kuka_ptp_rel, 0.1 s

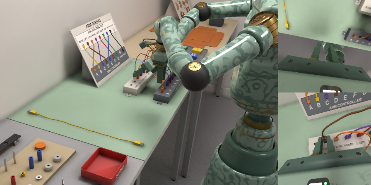R joints 88 -4 -118 73 58 -74 -55, 590 49 81, 71 0 -71, 1 -100 0, 15. L joints 58 53 -50 121 126 -136 -71, 407 258 180, -1 0 -100, -1 -100 0, 27. Torso joints 330. Base. Camera 76 1441 729, 30 -84 -45, -93 -37 7

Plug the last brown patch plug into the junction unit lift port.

R: PTP_REL {A1 -0.29, A2 -0.23, A3 -0.08, A4 -0.18, A5 -0.18, A6 -0.09, A7 0.23}
R: GRIP(0.0)
